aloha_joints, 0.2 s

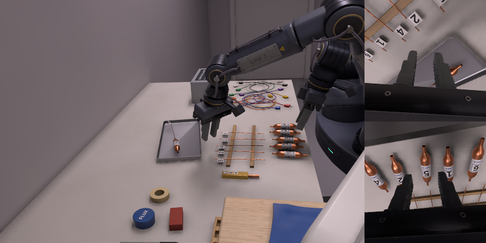R joints -78 38 -16 109 -25 51 93, 293 98 72, 33 -9 -94, 25 97 0, 36. L joints -4 38 5 81 -12 53 -39, 577 134 69, 17 -24 -95, 79 61 -1, 24. Torso joints 311. Camera 576 1041 517, 8 -91 -40, -99 -5 -9
[-0.069, 0.656, 0.082, 1.415, -0.217, 0.920, -0.689, 0.21, -1.355, 0.659, -0.277, 1.901, -0.429, 0.888, 1.630, 0.33, 0.311]

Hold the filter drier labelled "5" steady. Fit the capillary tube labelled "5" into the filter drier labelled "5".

[-0.119, 0.555, 0.010, 1.572, -0.234, 0.844, -0.500, 0.21, -1.355, 0.658, -0.277, 1.902, -0.430, 0.887, 1.630, 0.33, 0.311]
